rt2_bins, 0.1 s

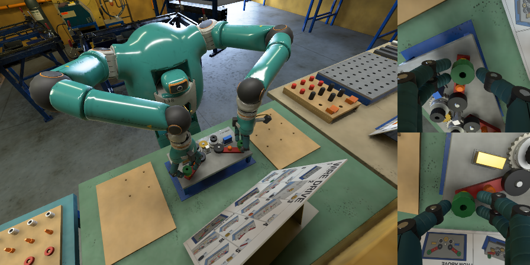R 485 -116 111, -1 -1 -100, -27 96 -1, 34, tips 0 -26 145, 12 26 147, -12 25 146. L 487 108 111, 0 0 -100, 90 -43 0, 34, tips 0 26 145, 12 -25 146, -12 -25 146. Base. Camera 809 -193 650, -62 26 -74, 46 89 -7

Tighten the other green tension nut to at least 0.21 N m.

0 129 128 128 128 129 172 186 128 128 128 128 128 128 128 128 128 128 128 128 128 128 129 186 128 128 128 128 128 128 128 128 128 128 128 128
